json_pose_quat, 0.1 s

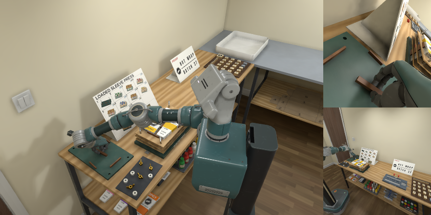R 657 -185 25, 0 0 -100, -29 -96 0, 7, tips 15 38 122, 23 60 124, 6 60 123, -10 40 61, -21 40 55. Base. Camera 81 629 1062, 20 -76 -61, -97 -25 0
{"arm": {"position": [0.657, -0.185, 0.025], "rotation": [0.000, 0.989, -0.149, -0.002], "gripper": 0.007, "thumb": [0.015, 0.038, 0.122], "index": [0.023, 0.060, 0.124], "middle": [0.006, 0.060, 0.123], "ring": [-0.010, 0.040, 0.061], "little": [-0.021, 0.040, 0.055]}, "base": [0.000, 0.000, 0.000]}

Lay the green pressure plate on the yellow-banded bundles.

{"arm": {"position": [0.657, -0.186, 0.034], "gripper": 0.000, "thumb": [0.017, 0.052, 0.116], "index": [0.022, 0.052, 0.122], "middle": [0.006, 0.051, 0.120], "ring": [-0.010, 0.041, 0.058], "little": [-0.021, 0.040, 0.054]}}
